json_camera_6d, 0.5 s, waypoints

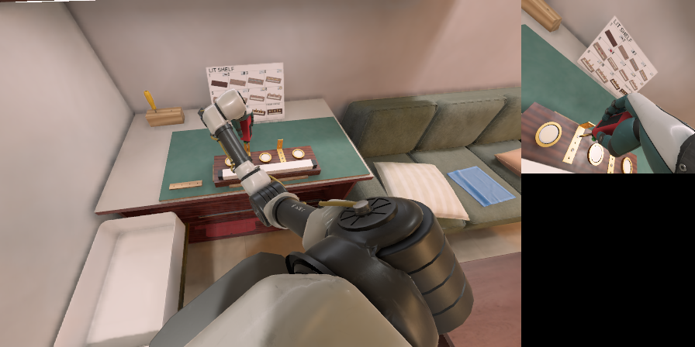R -76 -172 769, 14 58 80, -5 -80 59, 27, tips 20 28 123, 23 64 124, 2 75 126, -13 72 122, -28 67 109. Base. Head -38 52. Camera 711, 0 -61 -79
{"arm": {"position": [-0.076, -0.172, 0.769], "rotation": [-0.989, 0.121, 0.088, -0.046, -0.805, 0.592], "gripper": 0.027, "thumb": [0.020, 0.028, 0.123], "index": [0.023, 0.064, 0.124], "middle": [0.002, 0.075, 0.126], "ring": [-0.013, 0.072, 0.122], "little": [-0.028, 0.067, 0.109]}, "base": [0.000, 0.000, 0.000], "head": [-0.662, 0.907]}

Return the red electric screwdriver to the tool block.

{"arm": {"position": [-0.076, -0.183, 0.747], "rotation": [-0.988, 0.121, 0.093, -0.042, -0.804, 0.594], "gripper": 0.012, "thumb": [0.016, 0.064, 0.106], "index": [0.021, 0.047, 0.118], "middle": [0.005, 0.057, 0.120], "ring": [-0.012, 0.066, 0.120], "little": [-0.027, 0.066, 0.109]}, "base": [0.000, 0.000, 0.000], "head": [-0.660, 0.907]}
